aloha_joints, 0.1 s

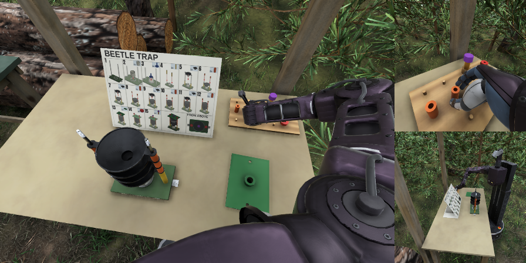R joints 66 63 -111 94 18 -66 172, 490 -424 40, 56 0 -83, 0 -100 0, 29, tips 13 18 104, 20 59 105, 5 59 105, -8 34 56, -18 33 50. Torso joints 662. Base. Camera 116 -29 630, 51 -20 -84, -37 -93 0
[1.160, 1.107, -1.944, 1.642, 0.309, -1.153, 3.008, 0.36, 0.013, 0.018, 0.104, 0.020, 0.059, 0.105, 0.005, 0.059, 0.105, -0.008, 0.034, 0.056, -0.018, 0.033, 0.050, 0.662, 0.000, 0.000, 0.000]

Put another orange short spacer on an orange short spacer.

[1.134, 1.086, -1.925, 1.605, 0.305, -1.140, 3.009, 0.26, 0.013, 0.022, 0.104, 0.020, 0.054, 0.105, 0.005, 0.054, 0.105, -0.008, 0.034, 0.056, -0.018, 0.033, 0.050, 0.662, 0.000, 0.000, 0.000]
